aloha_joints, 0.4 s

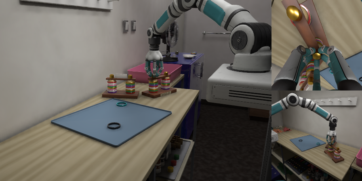R joints 37 54 66 0 60 -118, 599 -413 137, 0 0 -100, 16 99 0, 25, tips 0 -20 147, 19 -6 147, 13 17 147, -12 17 147, -20 -6 147. Torso joints 741. Base. Camera 36 965 443, 43 -86 -27, -89 -45 0
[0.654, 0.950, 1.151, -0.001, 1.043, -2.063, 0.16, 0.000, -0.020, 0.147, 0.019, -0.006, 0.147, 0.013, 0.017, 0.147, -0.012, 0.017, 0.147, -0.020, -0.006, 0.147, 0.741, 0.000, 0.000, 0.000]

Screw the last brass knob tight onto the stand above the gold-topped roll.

[0.655, 0.957, 1.155, 0.001, 1.033, -1.838, 0.04, 0.000, 0.000, 0.136, -0.007, 0.003, 0.130, -0.003, -0.005, 0.131, 0.004, -0.007, 0.130, 0.007, 0.002, 0.130, 0.741, 0.000, 0.000, 0.000]
